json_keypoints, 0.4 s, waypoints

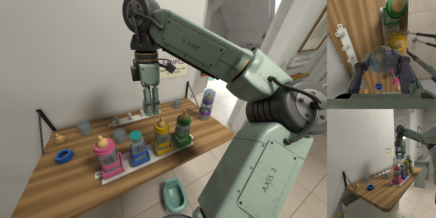R 541 166 195, 1 1 -100, -83 -55 -1, 53. Base. Camera 240 26 407, 79 24 -57, 29 -96 0
{"arm": {"points": [540.5, 165.3, 314.5, 571.5, 186.3, 194.8, 510.9, 146.1, 194.2]}, "base": [0.0, 0.0, 0.000]}

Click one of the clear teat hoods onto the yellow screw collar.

{"arm": {"points": [514.5, 118.4, 325.8, 544.7, 138.6, 205.8, 484.4, 98.7, 205.7]}, "base": [-0.1, 0.0, 0.000]}
